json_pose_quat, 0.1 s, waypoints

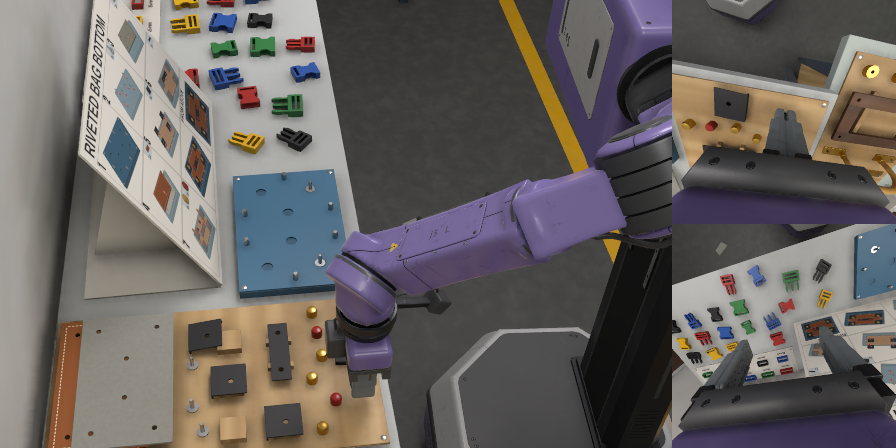R 598 -265 1104, 0 0 -100, 0 100 0, 94. L 442 373 890, 0 0 -100, -7 100 0, 4. Base. Camera 510 1043 1848, -3 -70 -71, -100 4 1
{"right": {"position": [0.598, -0.265, 1.104], "rotation": [0.000, 0.000, -1.000, 0.000], "gripper": 0.094}, "left": {"position": [0.442, 0.373, 0.890], "rotation": [0.001, -0.037, 0.999, 0.000], "gripper": 0.004}, "base": [0.000, 0.000, 0.000]}

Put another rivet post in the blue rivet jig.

{"right": {"position": [0.597, -0.265, 1.104]}, "left": {"position": [0.454, 0.331, 0.915], "rotation": [-0.001, -0.037, 0.999, 0.001], "gripper": 0.000}}
